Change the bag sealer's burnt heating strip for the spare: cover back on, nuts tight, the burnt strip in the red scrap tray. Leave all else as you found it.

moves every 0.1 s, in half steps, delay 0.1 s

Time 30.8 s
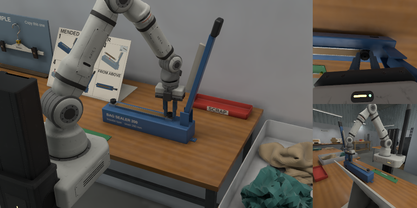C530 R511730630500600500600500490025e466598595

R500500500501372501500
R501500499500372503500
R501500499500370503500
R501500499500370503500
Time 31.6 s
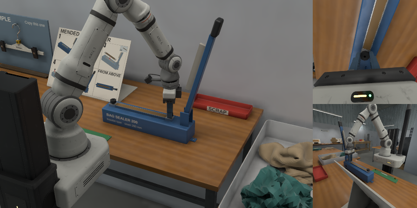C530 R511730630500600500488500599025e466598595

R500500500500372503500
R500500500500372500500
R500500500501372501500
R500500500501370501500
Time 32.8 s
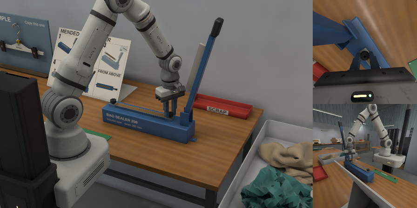C530 R511730630501600500416500446024e465598595

hold
hold
R500502500
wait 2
R500502500500500500510
R500502500500510500509
R500502500500548500500
R500502500500592500500
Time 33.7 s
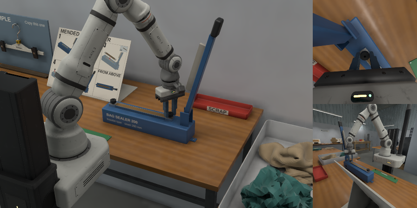C530 R511730630500600500410500457033e466598595

R500500500500616500500
R500500500499624499500
R500500500499624499500
R500500500499624499500
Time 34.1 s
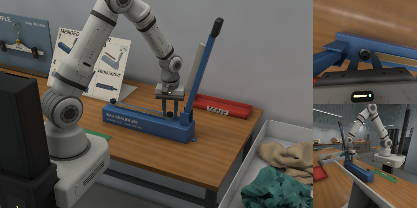C530 R511730630500600499407500538033e466598596

R500498500500624497500
R500498500500626497500
R500500500499624499500
R500500500500624500500
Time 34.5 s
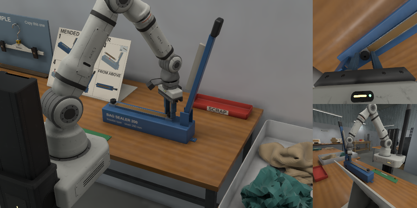C530 R511730630500600499469501595033e466598595

R500500500500624500500
R500498500500626497500
R500500500499626499500
R500500500499624499500
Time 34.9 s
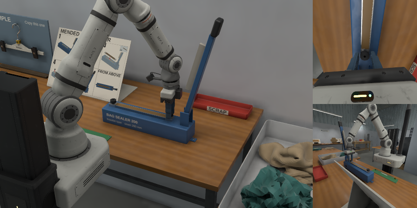C530 R511730630500600500543500590033e466598595

R500500500499624499500
R500498500500624497500
R500500500500624497500
R500500500500616497500
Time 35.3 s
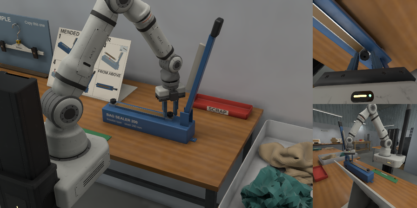C530 R511730630500600500599500516033e466598595

R500500500500576500500
R500500500500532500500
hold
hold
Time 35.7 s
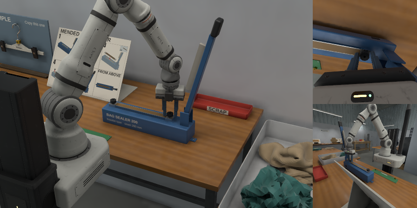C530 R511730630500600500598500482033e466598595

hold
R499498499500500500484
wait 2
R500500500
hold
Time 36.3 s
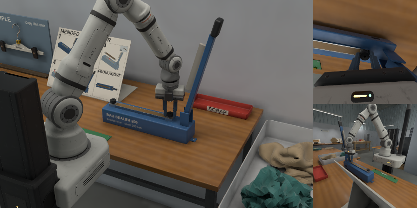C530 R511730630500600500598500482025e466598595

hold
R501500501500474500500
R500500500501428501490
R500500500501392501500
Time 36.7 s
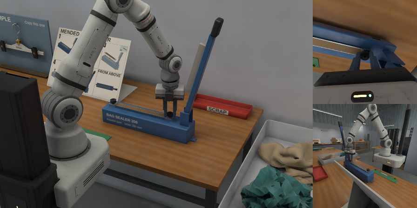C530 R511730630500600500600500503025e466598595

R500500500501378501500
R500500500500376503500
R500500500500374503500
R500500500500374503500
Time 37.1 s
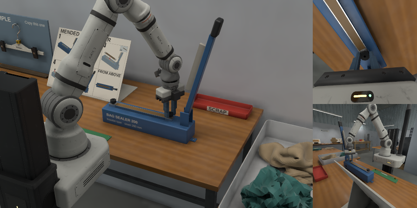C530 R511730630500600500563500577025e466598595

R500500500501376501500
R500500500501376501500
R500500500500376500500
R500500500500374500500
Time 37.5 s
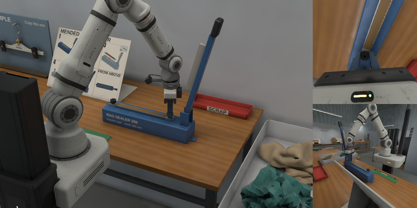C530 R511730630500600500482500598025e466598595

R500500500501374501500
R500500500500376503500
R500500500500376503500
R500500500501376501500
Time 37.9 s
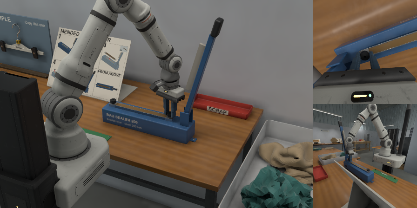C530 R511730630500600499414500550024e466598595

R500500500501374501500
R500500500501376501500
R500500500500376503500
R500500500500402503500
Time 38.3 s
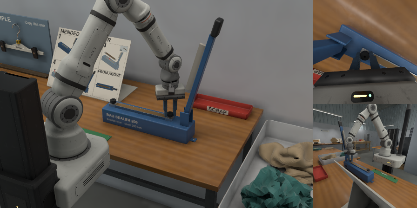C530 R511730630501600500406501467024e465598595

R500500500500446503500
hold
hold
hold
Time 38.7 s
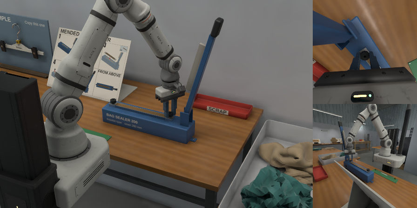C530 R511730630500600500416500446024e466598595

R500500500500502500510
R500500500500510500509
R500500500499550501500
R500500500499594501500
R500500500499620499500
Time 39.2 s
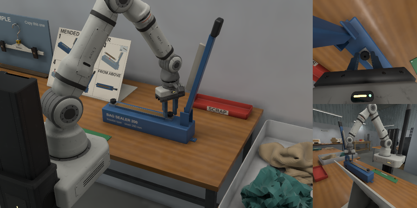C530 R511730630500600500406500465033e466598595

R500500500499626499500
R500498500499628499500
R501498499499628499500
R500500500499628499500
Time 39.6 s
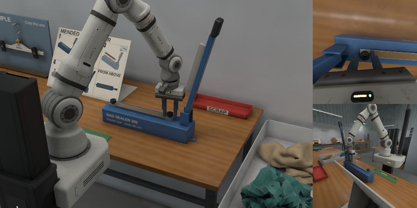C530 R511730630500600500413500550033e466598595

R500500500500628497500
R500500500500628497500
R500500500499628499500
R499500499500628500500
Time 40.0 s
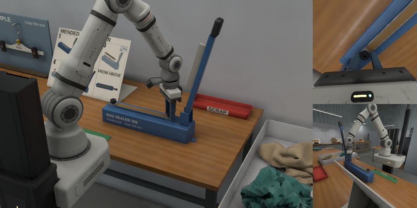C530 R511730630501600500484500599033e466598595

R500500500500628500500
R500498500499628499500
R500500500499628499500
R500500500500628497500
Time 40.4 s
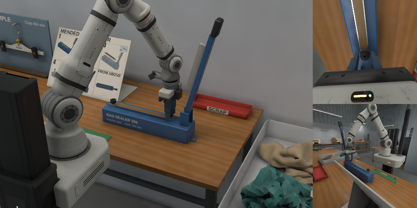C530 R511730630500600499567501574033e466598595

R500500500500628497500
R500498500499626499500
R500500500499626499500
R500500500499628499500
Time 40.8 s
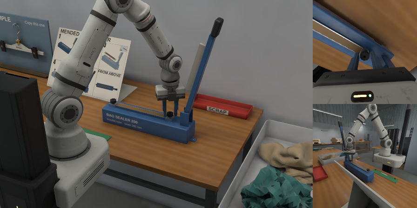C530 R511730630500600500600500496033e466598595

R499500499499620499500
R500500500500578500500
R500500500501532499500
hold
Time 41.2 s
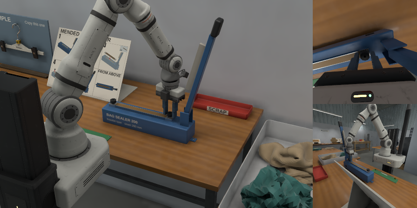C530 R511730630500600500576500436033e466598595

R500498500500500500500
hold
R500500500
R499500499500500500484
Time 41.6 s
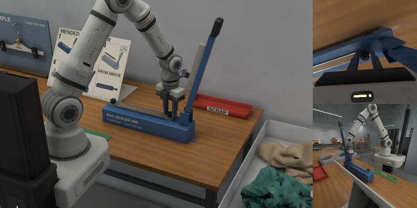C530 R511730630500600500575500434033e466598595

hold
hold
hold
R500500500500474500500
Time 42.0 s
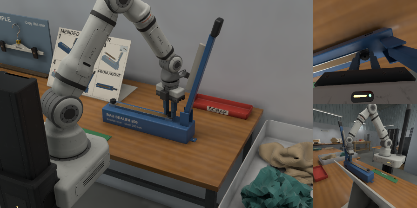C530 R511730630500600500575500434026e466598595

R500500500500426500500
R500500500500388500500
R500500500501374501500
R500500500501374501500
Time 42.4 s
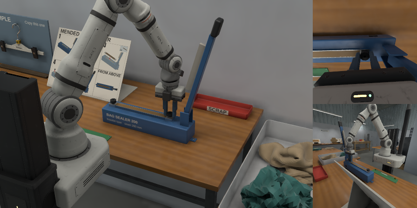C530 R511730630500600500598500481026e466598595

R500500500500372503500
R500500500500372503500
R500500500500372503500
R500500500500372503500
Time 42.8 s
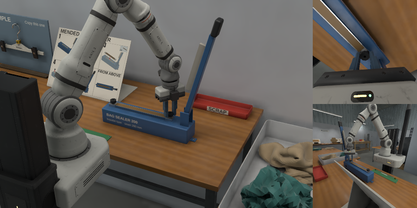C530 R511730630501600500583500555026e465598595

R500500500500372503500
R500500500500372503500
R500500500500372503500
R500498500500372503500
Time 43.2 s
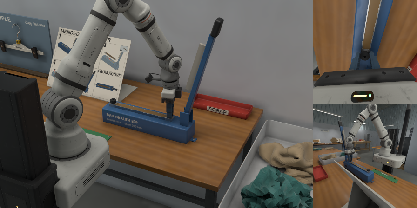C530 R511730630501600500498500600026e465598595

R500498500500372503500
R500498500500372503500
R500496500501372501500
R500496500501372501500
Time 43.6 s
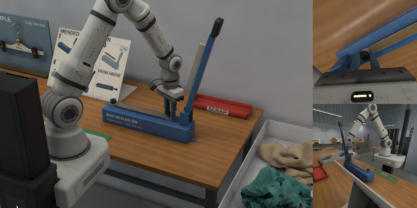C530 R511729630500600499421500562026e465598595

R500496500501372501500
R500498500500372503500
R500498500501372501500
R500498500501400501500
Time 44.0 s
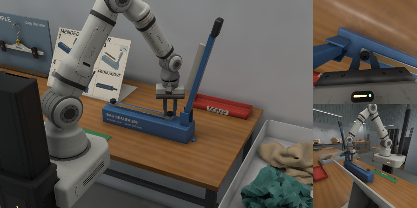C530 R511729630500600499402500478026e465598595

R500498500500446500500
hold
R500500500
hold
